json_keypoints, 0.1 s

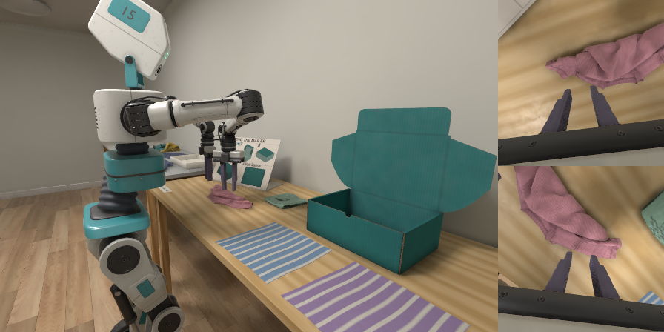R 409 -79 87, 0 0 -100, 61 -79 0, 36. L 408 145 87, 0 0 -100, -16 -99 0, 39. Base. Camera -98 -1043 405, 52 83 -20, 84 -54 0
{"right": {"points": [408.6, -78.3, 207.4, 391.5, -56.4, 87.3, 426.0, -100.7, 87.5]}, "left": {"points": [408.4, 145.5, 207.5, 403.0, 116.6, 87.5, 412.6, 174.4, 87.4]}, "base": [0.0, 0.0, 0.000]}

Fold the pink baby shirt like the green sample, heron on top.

{"right": {"points": [407.8, -77.5, 199.5, 392.6, -55.7, 79.4, 423.3, -99.8, 79.5]}, "left": {"points": [407.8, 143.6, 199.5, 399.3, 118.0, 79.5, 415.2, 169.2, 79.5]}}
